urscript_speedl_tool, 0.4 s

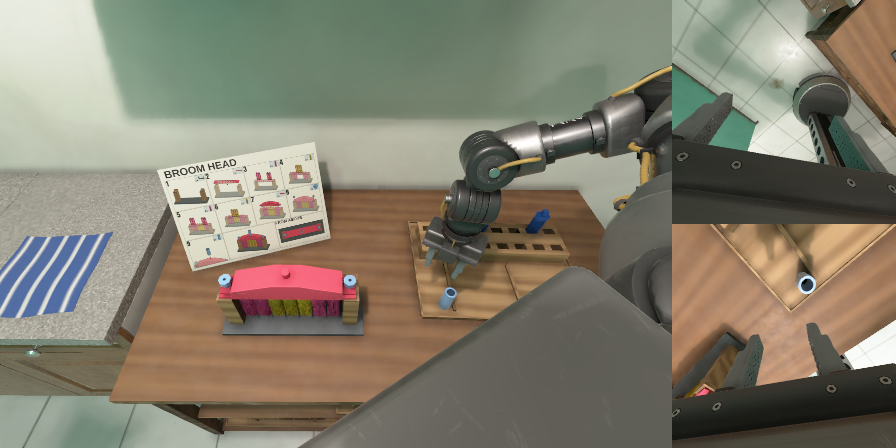R 237 609 387, 0 100 0, 86 0 -51, 50. L -595 329 7, 0 100 0, 87 0 50, 110. Base. Head -30 50. Camera 808, 0 77 64, 100 0 0

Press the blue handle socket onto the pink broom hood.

speedl(in_tool([0.061, 0.097, 0.152, 0.00, 0.00, 0.00]), a=5) # right
rq_move(138) # right
speedl(in_tool([0.000, 0.000, 0.000, 0.00, 0.00, 0.00]), a=5) # left
rq_move(0) # left
set_base([0.000, 0.000, 0.000])
set_head([0.00, 0.00])
